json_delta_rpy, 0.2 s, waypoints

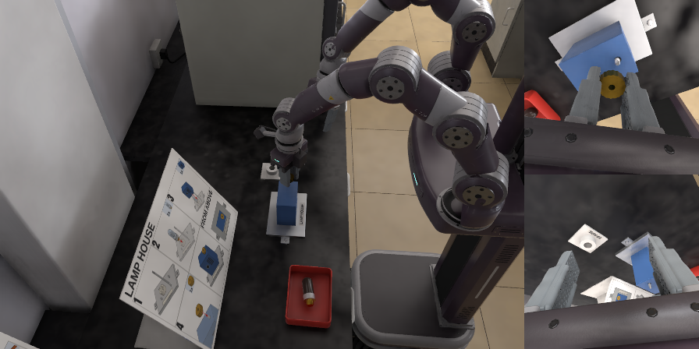R 417 -155 169, 22 31 -93, -82 58 0, 78. L 482 63 150, -1 0 -100, -59 -80 1, 26. Base. Camera 438 856 1047, 10 -66 -74, -99 -10 -4

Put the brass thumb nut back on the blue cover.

{"right": {"position": {"x": 0.0, "y": 0.2, "z": 0.1}}, "left": {"position": {"x": 5.2, "y": -9.3, "z": -5.7}, "rotation": {"roll": -0.3, "pitch": -0.2, "yaw": 4.1}, "grip": 0.17}}
